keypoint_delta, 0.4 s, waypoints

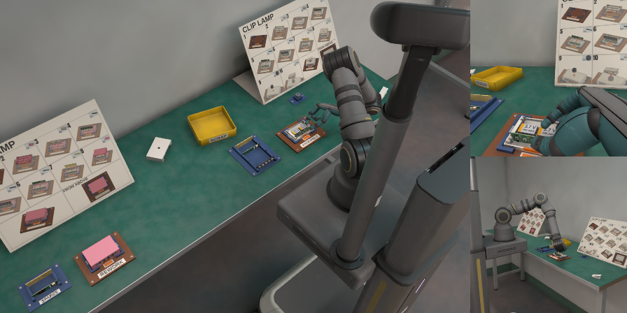R 247 1198 1141, -66 65 -39, -52 -2 85, 7, tips 12 26 104, 13 53 106, 5 37 63. Base. Camera 1252, -1 77 64, 100 1 0

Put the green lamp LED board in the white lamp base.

R358506458514499482505500487t500499500i500501499m500500500 B500500500
